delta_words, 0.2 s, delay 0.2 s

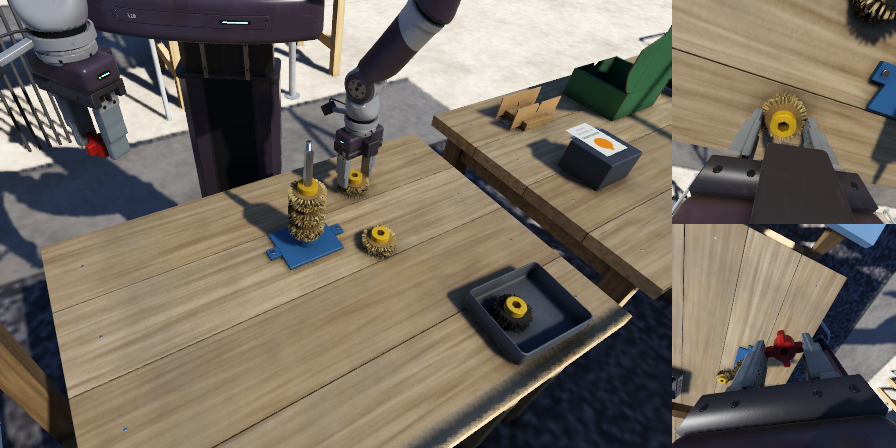R -293 363 497, 0 100 0, -90 0 44, 49. L 86 616 767, 1 100 -1, -79 0 -62, 59. Base. Camera 1414, 5 71 70, 100 -7 0

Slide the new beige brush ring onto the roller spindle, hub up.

R right 0 close 9 L right 0 tipaway 0 close 36 B500500500
